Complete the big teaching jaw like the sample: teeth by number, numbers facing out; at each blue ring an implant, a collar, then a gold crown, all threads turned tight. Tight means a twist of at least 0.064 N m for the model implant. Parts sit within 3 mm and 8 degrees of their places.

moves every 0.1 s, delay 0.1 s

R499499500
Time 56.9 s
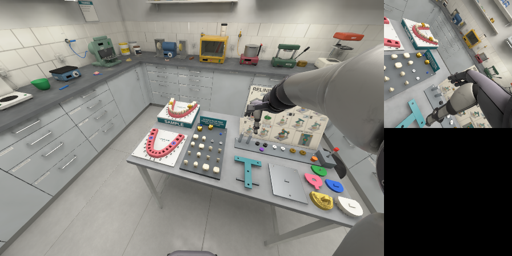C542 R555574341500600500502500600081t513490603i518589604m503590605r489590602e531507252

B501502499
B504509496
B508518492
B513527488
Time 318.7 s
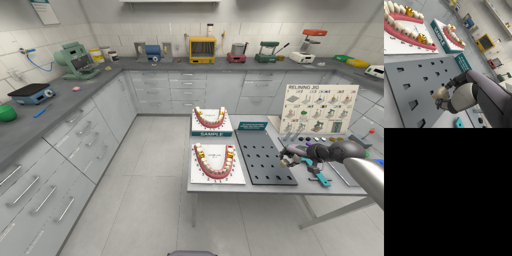C541 R598617330500600499463500593013t513520604i513555605m506537555r492534550e609578233

R438499542501467500500m500501498r500501498
R439499542501467500500
R438499543501467500500e473480568
R437499543500467500500e466489569
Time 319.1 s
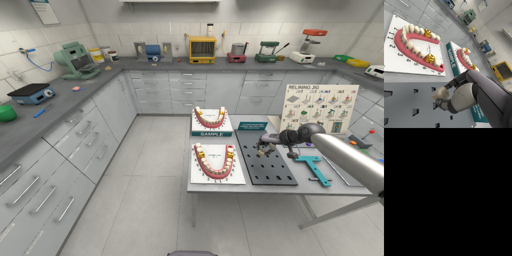C541 R578617344500600500431501572014t513520604i513555605m506538553r492535548e605566253

R437501542500466500500r500501499
R440507540500465501500
R446514535501466501500
R462522523501474501500
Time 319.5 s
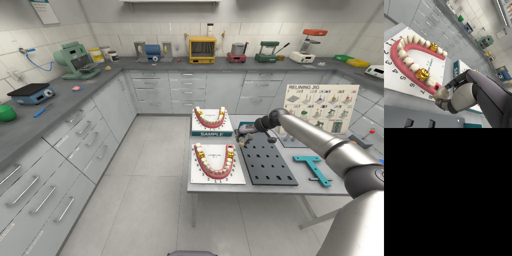C542 R559618358501600499409501540014t513520604i513555605m506538553r492536547e593563276

R479526511501484501500
R493520503501492500500
R498511499
R499503499
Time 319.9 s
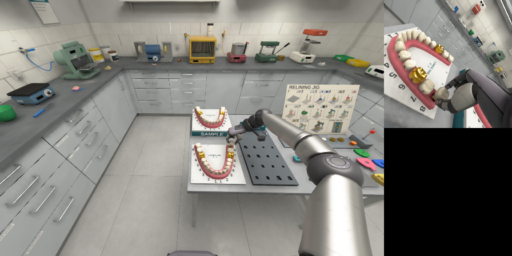C542 R552626362500600500402500522014t513520604i513555605m506538553r492536547e582568287

hold
hold
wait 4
R500498498
Rt502514496
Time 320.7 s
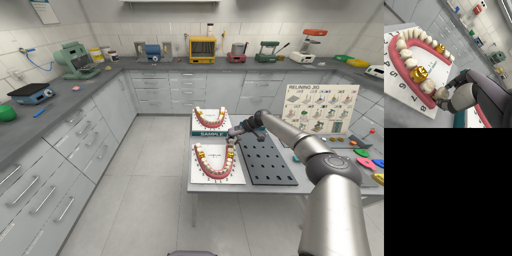C542 R552626362500600500402500522014t513520604i513555605m506538553r492536547e582569288

hold
R499499499
hold
hold
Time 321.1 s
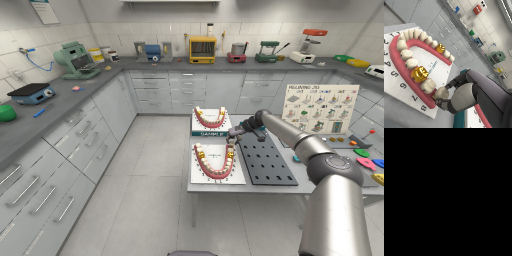C542 R552626362500600500402500522014t514520604i513555605m506538553r492536547e582569287

R498500500
R497502501
R497504501
R498508500
R499512499
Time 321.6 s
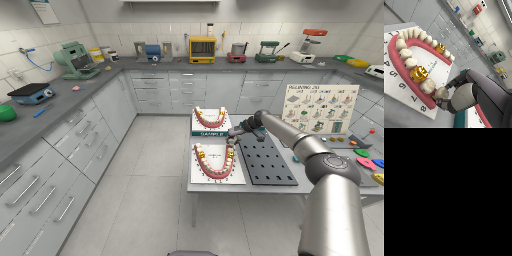C542 R552627362500600500402500522014t514520604i513555605m506538553r492536547e582569288

R499515499
R499512499
hold
hold
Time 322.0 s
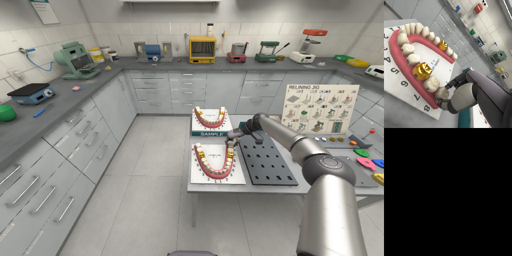C542 R552631362500600500402500522014t514520604i513555605m506538553r492536547e581571288

hold
hold
R499498499t501507499i501493498
Rt501500500i500499500
Rt500498500i500502500
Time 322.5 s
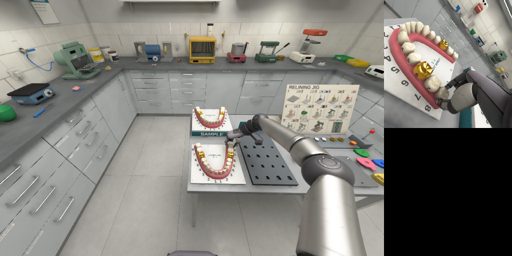C542 R552632362500600500402500522014t514520604i513555605m506538553r492536547e581571289

Rt500498500i500503500
Rt499497500i500504500
R499497499t499493500i500509500m500499502r500499502
R499487499t499490500i500512500m500500505r500499504
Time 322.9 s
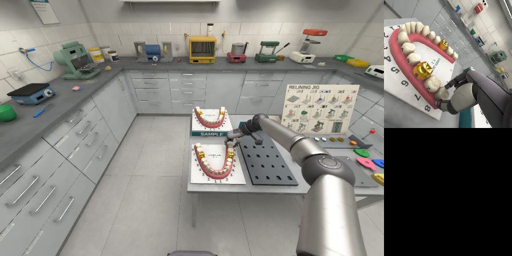C542 R552632362500600500402500522018t514517604i513558606m506538553r492536547e581571288

R499477499500502500500r500499505
R499467498500513500500m499500505r500499505
R500464496500525500500m499499504r500499504
R500466489500537500500m500499504r500499503e530472466
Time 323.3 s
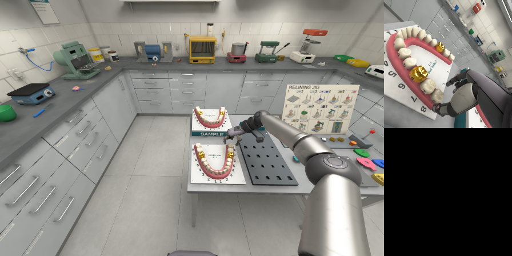C542 R552626362500600500403500526033t513508604i513570606m506538558r492535552e583568287

R501471480500545500500r500500502e533469457
R500479471500549500500m500500502e530467453
R500484464501549501500r500500501e524465452
R498489461501548502500e513461457
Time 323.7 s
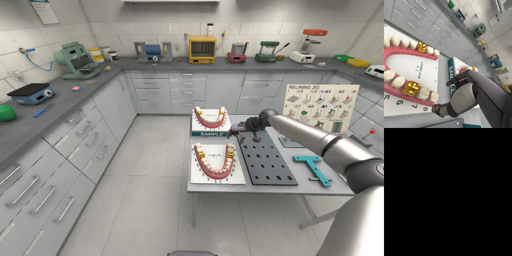C542 R553616358502600499425502566033t513507604i513570606m506537562r492534555e592558275

R498491460501546502500
R499491461500545502500
R501492461500545501500e496467474
R502493469500537501500
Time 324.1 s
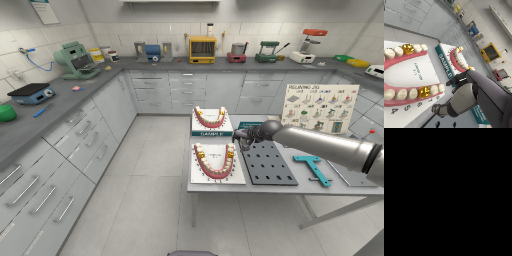C542 R553613345501600500469501595033t513507604i513570606m505537562r492534555e595544262

R501495482501524500500
R500497493
hold
hold
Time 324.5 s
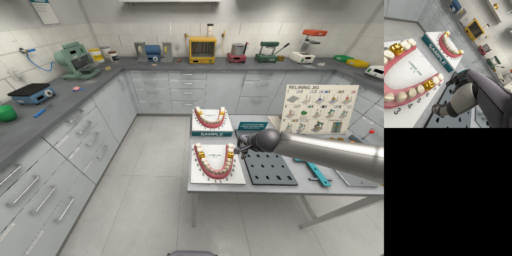C541 R553612337500600500501500600033t513507604i513570606m505537562r492534555e594539258

hold
hold
hold
hold
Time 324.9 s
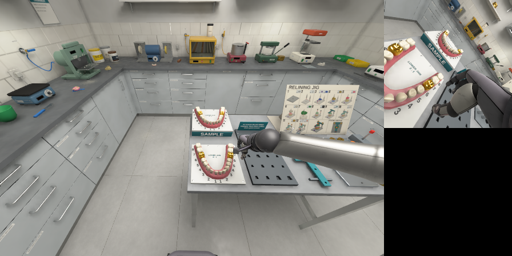C542 R553612337500600500502500600033t513507604i513570606m505537562r492534555e594539257

R499500500
hold
hold
hold
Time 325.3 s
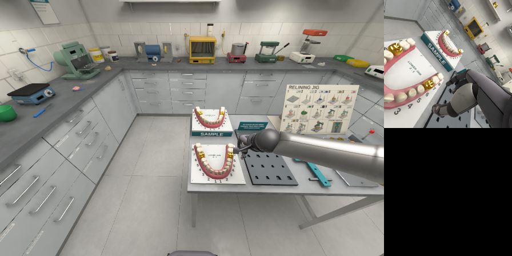C542 R553612337500600500502500600033t513507604i513570606m505537562r492534555e594539258

done
